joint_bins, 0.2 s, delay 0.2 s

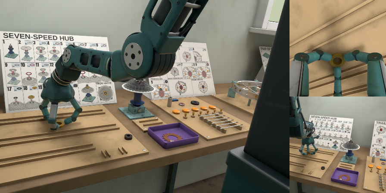R joints -16 19 66 14 -47 158, 526 148 3, 0 0 -100, -85 -53 0, 35, tips 0 -26 137, 23 13 136, -22 13 136. Torso joints 776. Base. Camera -198 317 367, 79 -53 -32, -52 -84 11

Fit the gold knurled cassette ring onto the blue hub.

128 127 133 127 123 130 33 128 128 128 129 129 128 127 128 129 128 128 128 128
